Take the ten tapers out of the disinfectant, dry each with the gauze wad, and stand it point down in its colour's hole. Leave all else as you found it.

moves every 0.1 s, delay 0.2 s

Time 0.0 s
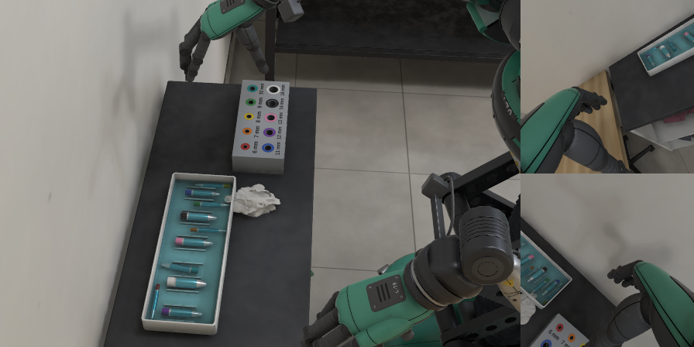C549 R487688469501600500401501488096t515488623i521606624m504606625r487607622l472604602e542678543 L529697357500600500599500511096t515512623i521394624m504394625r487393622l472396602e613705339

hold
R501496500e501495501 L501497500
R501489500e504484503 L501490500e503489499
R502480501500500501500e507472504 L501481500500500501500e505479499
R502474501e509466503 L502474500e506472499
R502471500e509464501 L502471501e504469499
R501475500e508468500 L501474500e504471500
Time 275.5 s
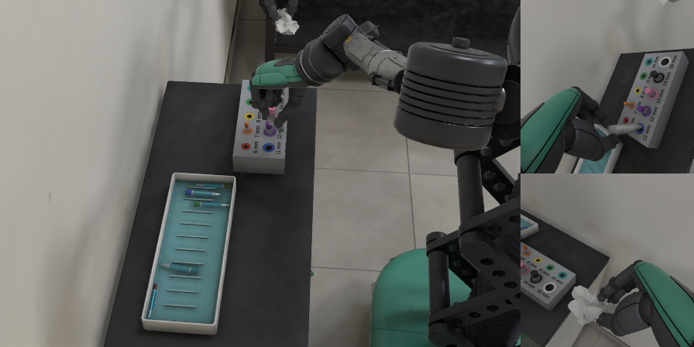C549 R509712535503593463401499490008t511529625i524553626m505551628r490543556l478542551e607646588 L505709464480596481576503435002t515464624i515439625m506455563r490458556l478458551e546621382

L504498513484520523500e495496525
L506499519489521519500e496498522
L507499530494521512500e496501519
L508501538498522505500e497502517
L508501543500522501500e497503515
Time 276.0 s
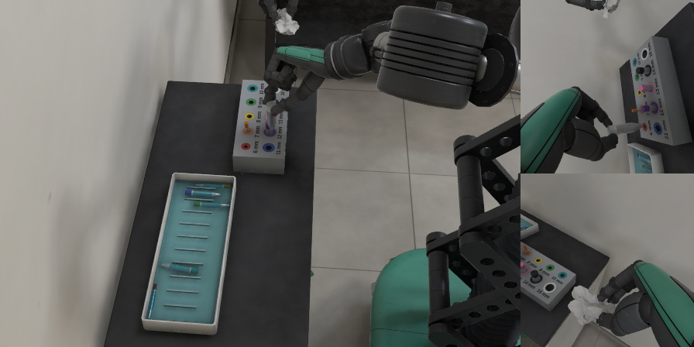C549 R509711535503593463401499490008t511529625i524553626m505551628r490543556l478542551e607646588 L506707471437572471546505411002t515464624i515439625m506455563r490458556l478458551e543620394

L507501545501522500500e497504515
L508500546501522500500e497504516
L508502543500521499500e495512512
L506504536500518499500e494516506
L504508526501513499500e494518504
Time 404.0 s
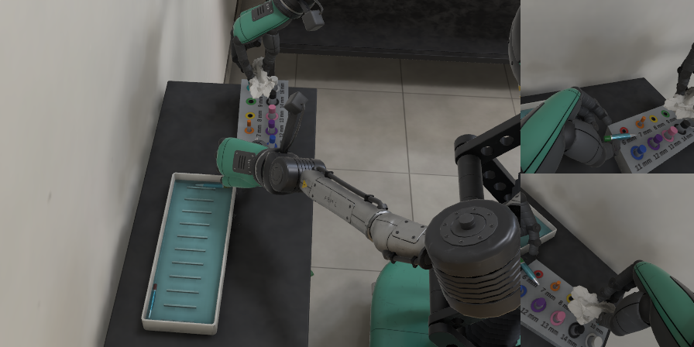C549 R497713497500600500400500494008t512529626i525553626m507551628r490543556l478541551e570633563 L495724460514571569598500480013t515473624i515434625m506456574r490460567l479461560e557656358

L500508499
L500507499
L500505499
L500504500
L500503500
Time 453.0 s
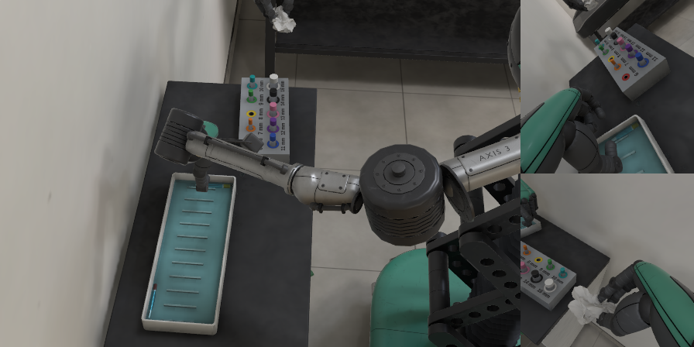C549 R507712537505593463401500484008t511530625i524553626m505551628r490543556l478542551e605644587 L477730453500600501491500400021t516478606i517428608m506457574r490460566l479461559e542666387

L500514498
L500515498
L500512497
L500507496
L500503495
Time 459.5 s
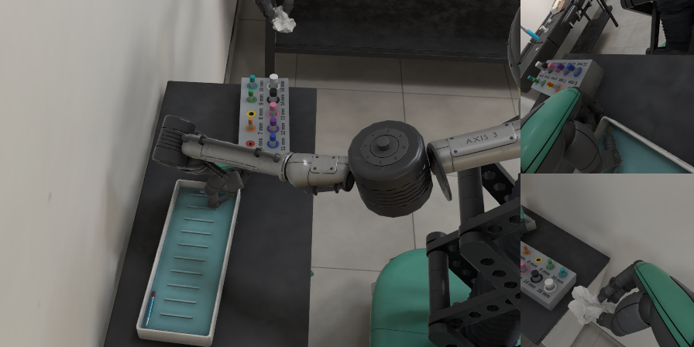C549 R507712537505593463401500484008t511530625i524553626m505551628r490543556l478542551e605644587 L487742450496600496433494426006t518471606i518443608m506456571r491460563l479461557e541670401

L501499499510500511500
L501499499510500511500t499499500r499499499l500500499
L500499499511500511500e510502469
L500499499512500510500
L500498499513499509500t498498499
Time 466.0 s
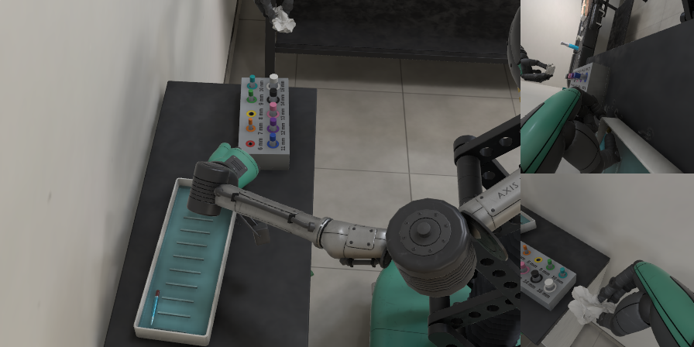C549 R507712537506593463401500484008t511530625i524553626m505551628r490543556l478542551e605644587 L486739451469588535436508423004t519469607i519444609m507457571r490459563l479461557e551676375

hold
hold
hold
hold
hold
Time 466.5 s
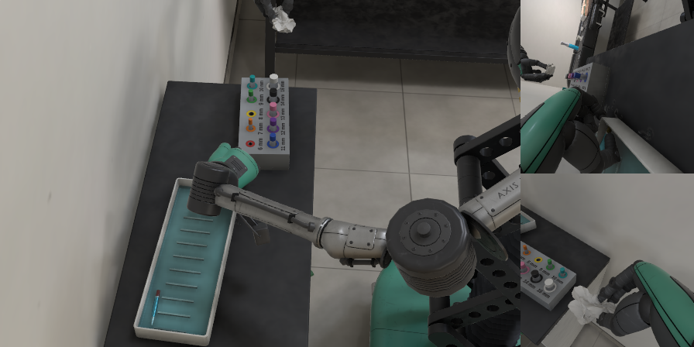C549 R507712537506593463401500484008t511530625i524553626m505551628r490543556l478542551e605644587 L486739451469588535436508423004t519469607i519444609m507457571r490459563l479461557e551676375

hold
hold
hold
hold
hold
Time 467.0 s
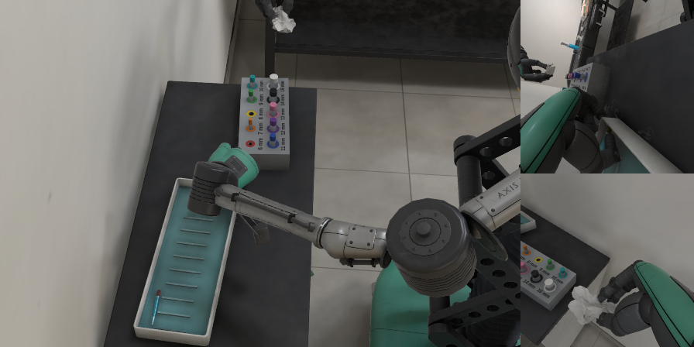C549 R507712537506593463401500484008t511530625i524553626m505551628r490543556l478542551e605644587 L486739451469588535436508423004t519469607i519444609m507457571r490459563l479461557e551676375

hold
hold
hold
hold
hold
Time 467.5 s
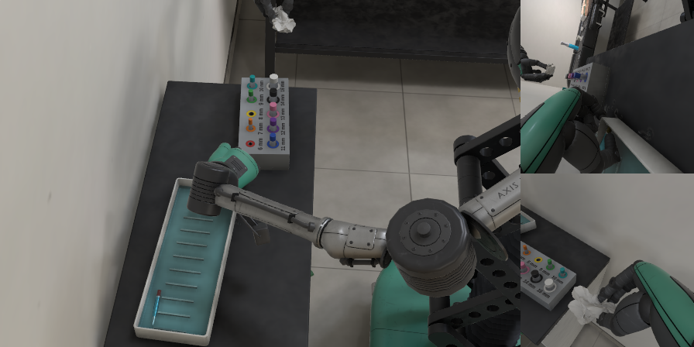C549 R507712537506593463401500484008t511530625i524553626m505551628r490543556l478542551e605644587 L486739451469588535436508423004t519469607i519444609m507457571r490459563l479461557e551676375

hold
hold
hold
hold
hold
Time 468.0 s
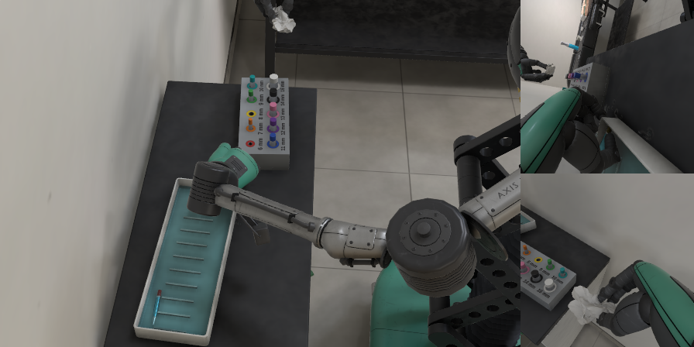C549 R507712537506593463401500484008t511530625i524553626m505551628r490543556l478542551e605644587 L486739451469588535436508423004t519469607i519444609m507457571r490459563l479460557e551676375

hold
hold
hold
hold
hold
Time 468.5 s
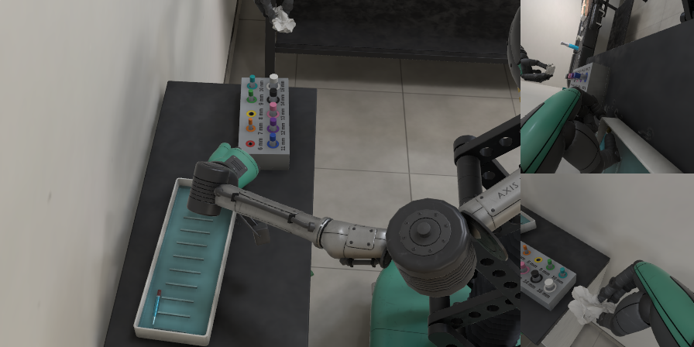C549 R507712537506593463401500484008t511530625i524553626m505551628r490543556l478542551e605644587 L486739451469588535436508423004t519469607i519444609m507457571r490459563l479461557e551676375

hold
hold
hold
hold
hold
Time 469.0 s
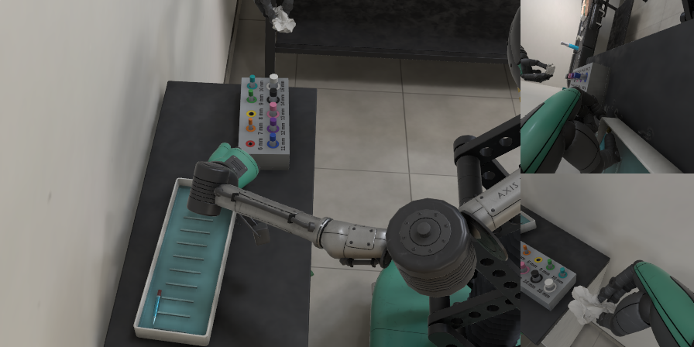C549 R507712537506593463401500484008t511530625i524553626m505551628r490543556l478542551e605644587 L486739451469588535436508423004t519469607i519444609m507457571r490459563l479461557e551676375

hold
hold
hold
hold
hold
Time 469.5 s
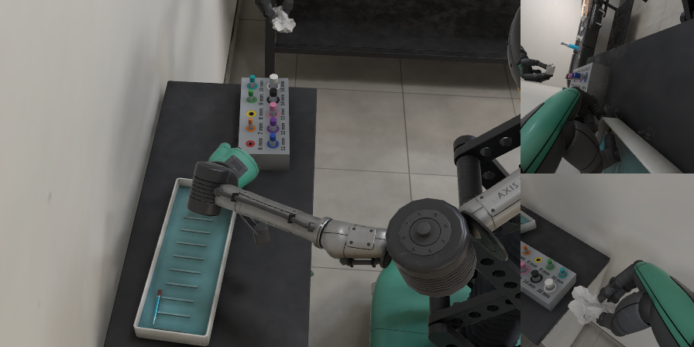C549 R507712537506593463401500484008t511530625i524553626m505551628r490543556l478542551e605644587 L486739451469588535436508423004t519469607i519444609m507457571r490459563l479461557e551676375

L501498500501499499500
L501498500501498499500
L500498500
L500497500500499500500
L500496500
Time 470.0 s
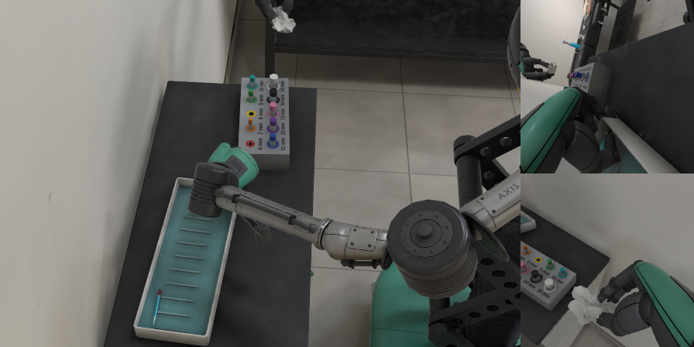C549 R507712537506593463401500484008t511530625i524553626m505551628r490543556l478542551e605644587 L486739451469588535438509422004t519469607i519444609m507457571r490459563l479461557e551676374

L501496500
L501496499
L501496499
hold
L500498500
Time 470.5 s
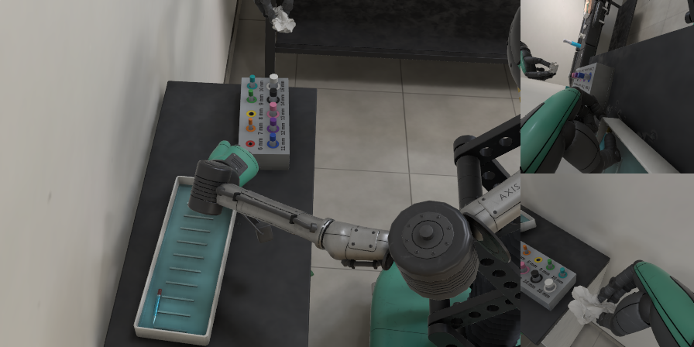C549 R507712537506593463401500484008t511530625i524553626m505551628r490543556l478542551e605644587 L486737451469588535438509422004t519469607i519444609m507457571r490459563l479461557e551676374

hold
L500499500
hold
hold
hold
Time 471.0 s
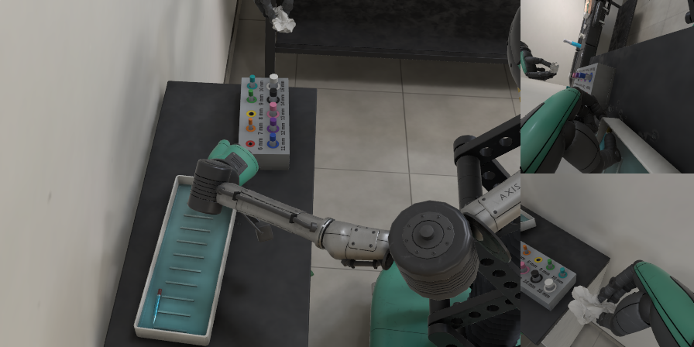C549 R507712537506593463401500484008t511530625i524553626m505551628r490543556l478542551e605644587 L486737451469588535438509422004t519469607i519444609m507457571r490459563l479461557e551675374

hold
hold
hold
hold
hold
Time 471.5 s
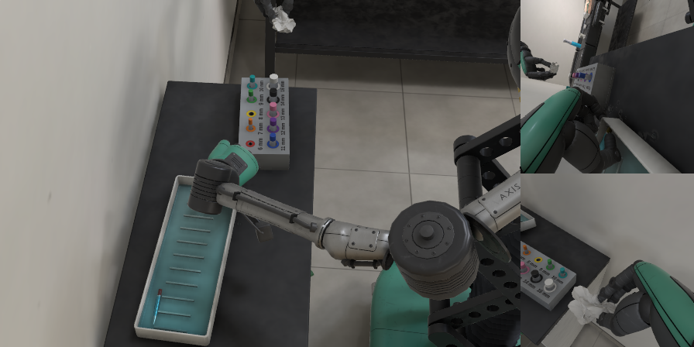C549 R507712537506593463401500484008t511530625i524553626m505551628r490543556l478542551e605644587 L486737451469588535438509422004t519469607i519444609m507457571r490459563l479461557e551675374

hold
hold
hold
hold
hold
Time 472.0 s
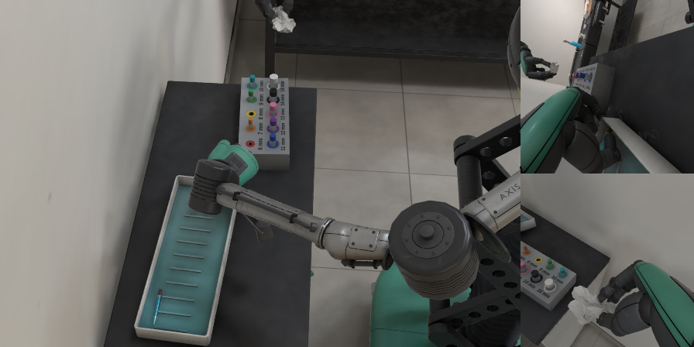C549 R507712537506593463401500484008t511530625i524553626m505551628r490543556l478542551e605644587 L486737451469588535438509422004t519469607i519444609m507457571r490459563l479461557e551675374

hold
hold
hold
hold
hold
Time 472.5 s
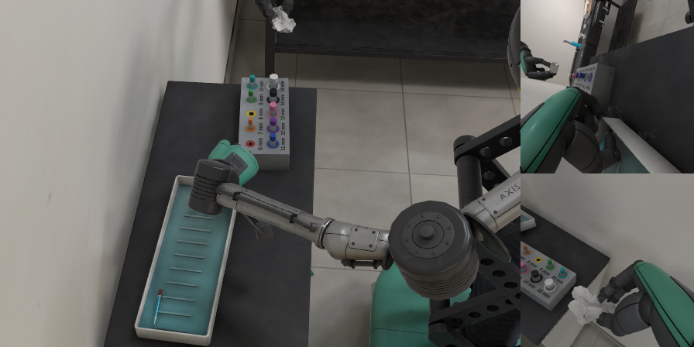C549 R507712537506593463401500484008t511530625i524553626m505551628r490543556l478542551e605644587 L486737451469588535438509422004t519469607i519444609m507457571r490459563l479461557e551675374

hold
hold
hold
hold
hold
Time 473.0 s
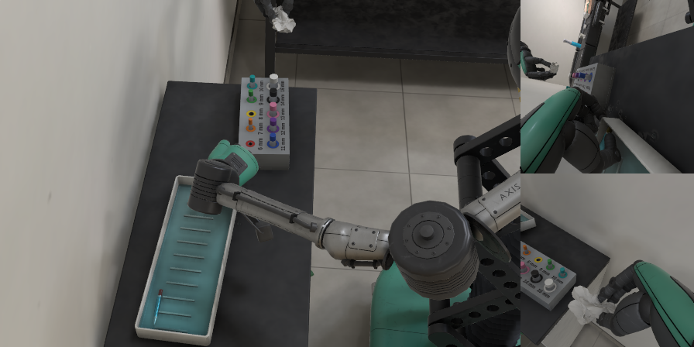C549 R507712537506593463401500484008t511530625i524553626m505551628r490543556l478542551e605644587 L486737451469588535438509422004t519469607i519444609m507457571r490459563l479461557e551675374

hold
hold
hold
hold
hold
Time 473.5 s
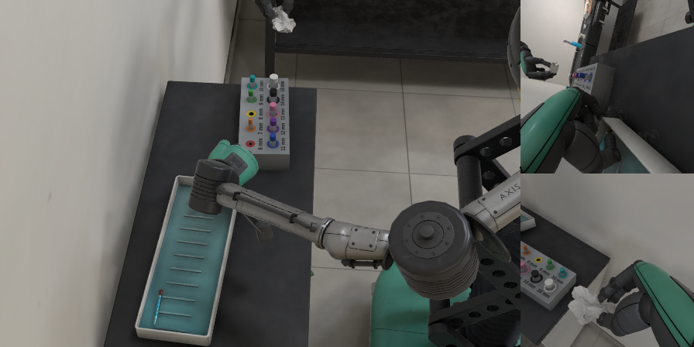C549 R507712537506593463401500484008t511530625i524553626m505551628r490543556l478542551e605644587 L486737451469588535438509422004t519469607i519444609m507457571r490459563l479461557e551675374

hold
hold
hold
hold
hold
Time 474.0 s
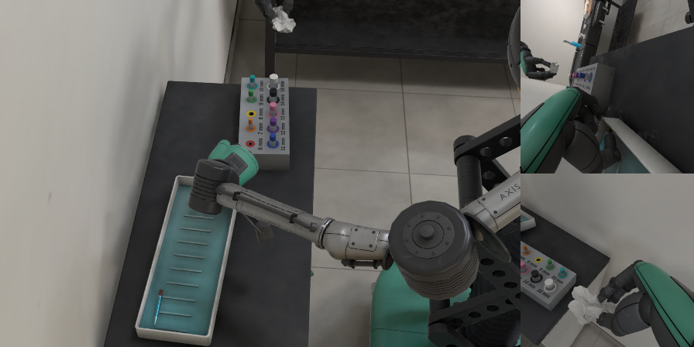C549 R507712537506593463401500484008t511530625i524553626m505551628r490543556l478542551e605644587 L486737451469588535438509422004t519469607i519444609m507457571r490459563l479461557e551675374

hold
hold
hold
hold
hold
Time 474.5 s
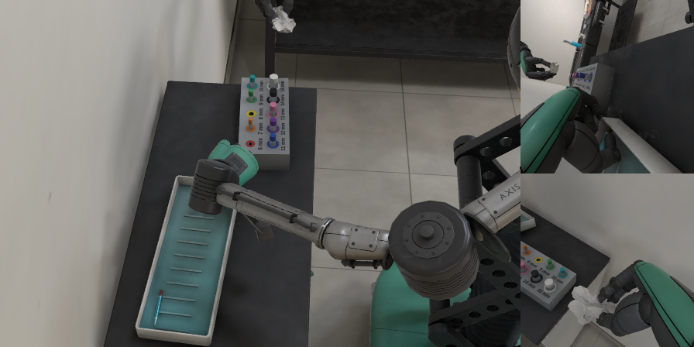C549 R507712537506593463401500484008t511530625i524553626m505551628r490543556l478542551e605644587 L486737451469588535438509422004t519469607i519444609m507457571r490459563l479461557e551675374

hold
L500500500499499500500
L500500500499498500500
L500500500500498500500
L500500500500498500500
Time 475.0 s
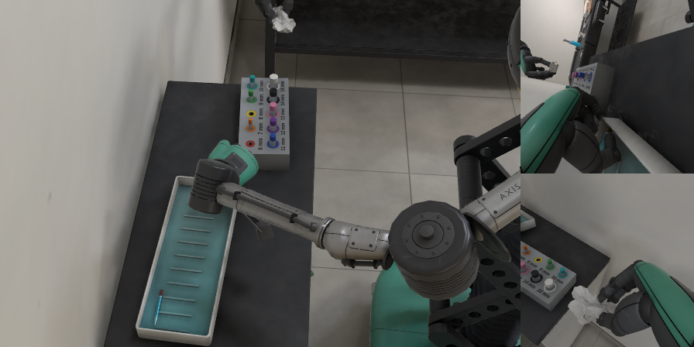C549 R507712537506593463401500484008t511530625i524553626m505551628r490543556l478542551e605644587 L486737451469589534439508421004t519469607i519444609m507457571r490459563l479461557e551675374

L500500500500498500500
L500500500500498499500
hold
L500499500500499500500
L500499500500499500500
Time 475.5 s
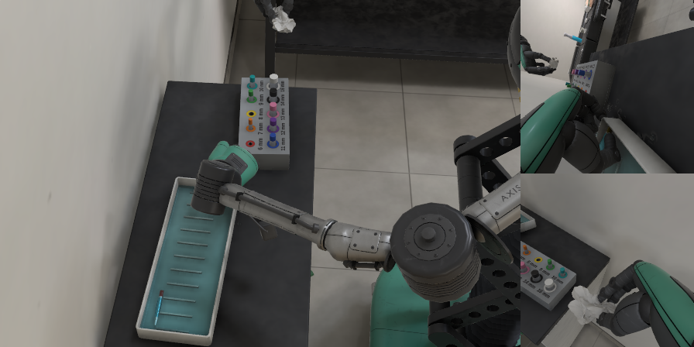C549 R507712537506593463401500484008t511530625i524553626m505551628r490543556l478542551e605644587 L485738451468589533442509419004t519469606i519444609m507457571r490459563l479461557e551676373

L500499500500498500500
hold
hold
hold
hold
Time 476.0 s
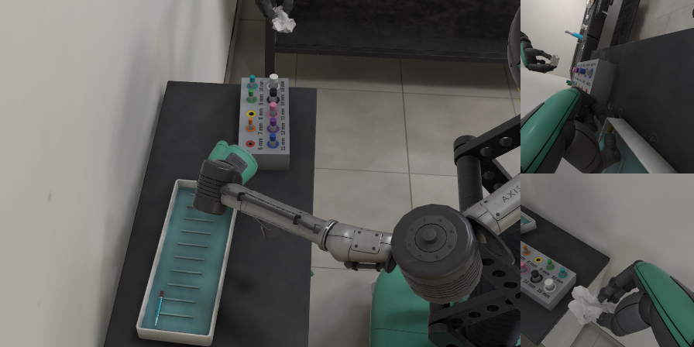C549 R507712537506593463401500484008t511530625i524553626m505551628r490543556l478542551e605644587 L485738451467589532444509418004t519469606i519444609m507457571r490459563l479461557e552676372

hold
hold
hold
hold
hold
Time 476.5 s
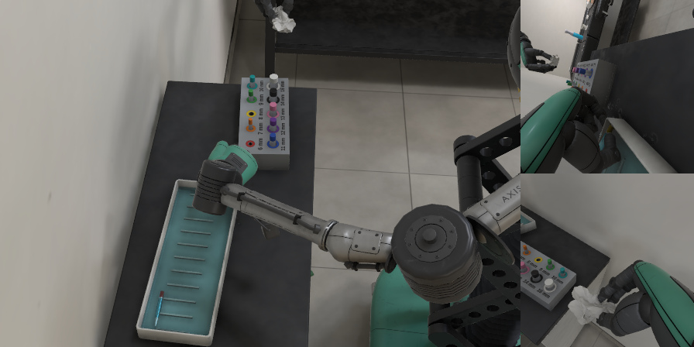C549 R507712537506593463401500484008t511530625i524553626m505551628r490543556l478542551e605644587 L485738451467589532444509418004t519469606i519444609m507457571r490459563l479461557e552676372

hold
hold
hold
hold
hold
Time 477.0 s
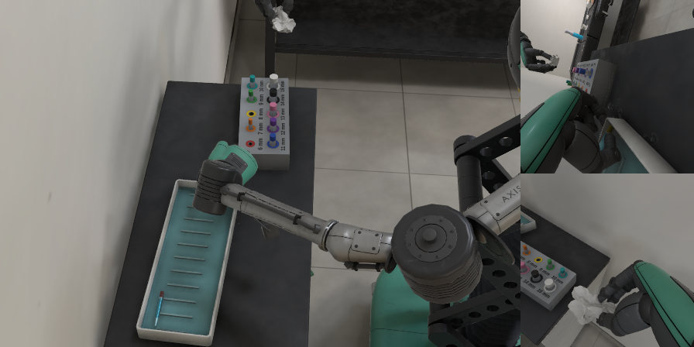C549 R507712537506593463401500484008t511530625i524553626m505551628r490543556l478542551e605644587 L485738451467589532444509418004t519469606i519444609m507457571r490459563l479461557e552676372

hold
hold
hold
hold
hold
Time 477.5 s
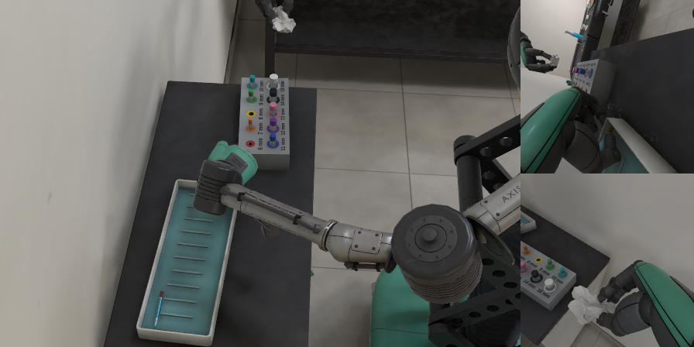C549 R507712537506593463401500484008t511530625i524553626m505551628r490543556l478542551e605644587 L485738451467589532444509418004t519469606i519444609m507457571r490459563l479461557e552676372

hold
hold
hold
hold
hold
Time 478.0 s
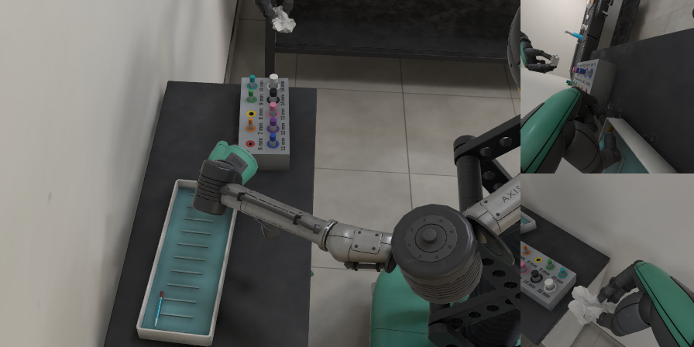C549 R507712537506593463401500484008t511530625i524553626m505551628r490543556l478542551e605644587 L485738451467589532444509418004t519469606i519444609m507457571r490459563l479461557e552676372

L501498500500499500500
L501497500500498500500
hold
L500497499500499500500
L500497499500499500500
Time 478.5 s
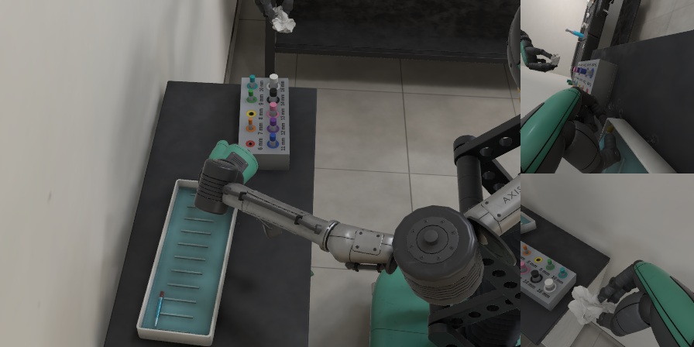C549 R507712537506593463401500484008t511530625i524553626m505551628r490543556l478542551e605644587 L486737451467589531445509417004t519469606i519444609m507457571r490459563l479461557e552675372

L499497500500499500500
L500497500500499500500
L500497500
hold
L500497500
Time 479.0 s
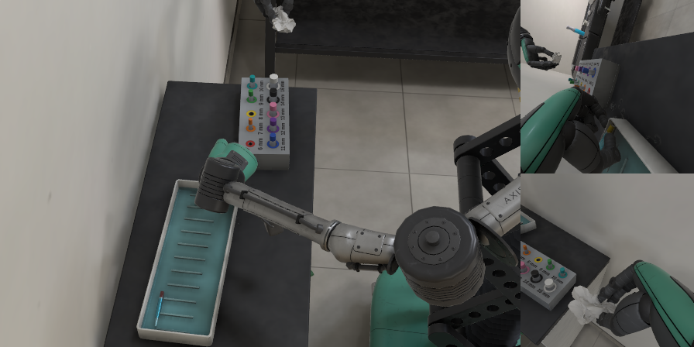C549 R507712537506593463401500484008t511530625i524553626m505551628r490543556l478542551e605644587 L485736451466589531447509416004t519469606i519444609m507457571r490459563l479461557e552675371

hold
hold
L501499500
L501499500i500502499
hold
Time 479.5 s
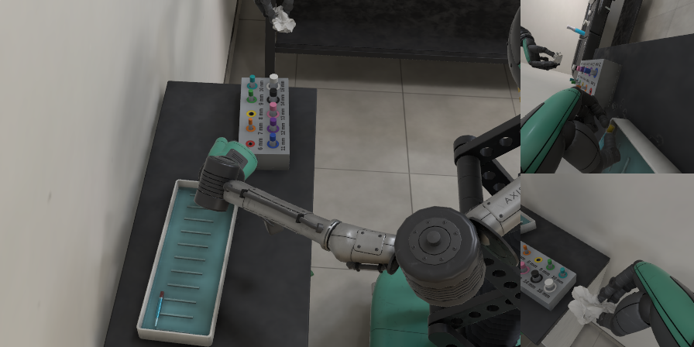C549 R507712537505593463401500484008t511530625i524553626m505551628r490543556l478542551e605644587 L485735451466589531447509416003t518469606i519445608m507457570r490459563l479461557e552675371

hold
Lt500499500
hold
Lt500497499i500503499
L500500500500499499500t500495498i501505498m500500497r500499498l500499498
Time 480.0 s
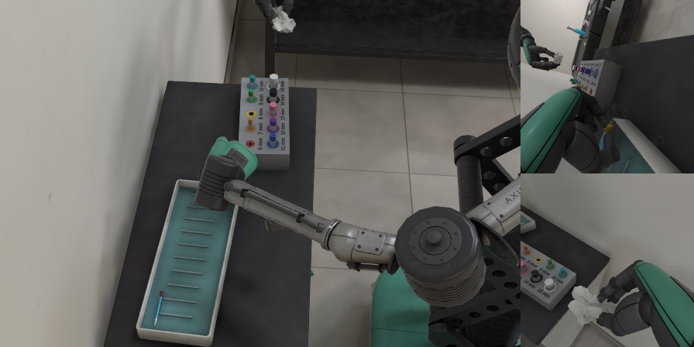C549 R507712537505593463401500484008t511530625i524553626m505551628r490543556l478542551e605644587 L485735451466589531447509416002t518468606i519446608m507457570r490459563l479461557e552675371

L499500500i501506497r500500497
Lt500495498i501506497m500500497r500500497l501499498
Li501507497m500500497r500499497l501499498
L500499500t501496498m500500497r500499497l500499498
Lm500500497l500500498
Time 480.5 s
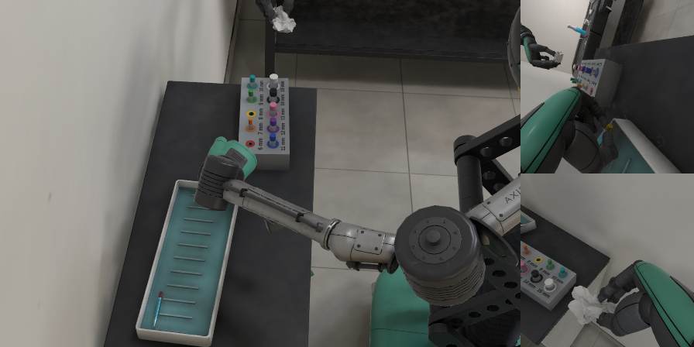C549 R507712537505593463401500484008t511530625i524553626m505551628r490543556l478542551e605644587 L485735451467589530448509415000t517465605i519447607m507457567r490459560l479459554e552675371

L500498500m500499498r500499498l500500498
L500497500
L500496500
L500496500
hold
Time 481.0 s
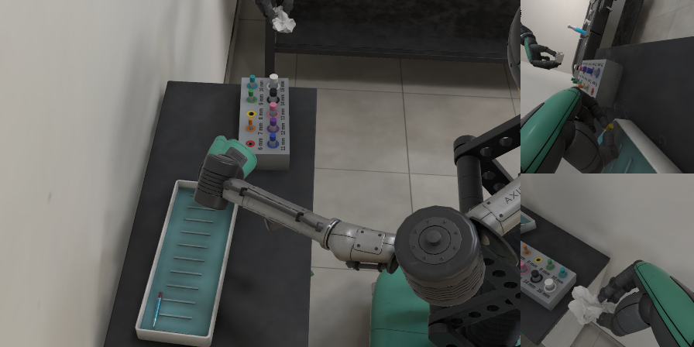C549 R507712537506593463401500484008t511530625i524553626m505551628r490543556l478542551e605644587 L485734451467589530448509415000t518465606i519447608m507456563r490457557l478459551e552674371

hold
hold
L500499500
L501497500
L501494500
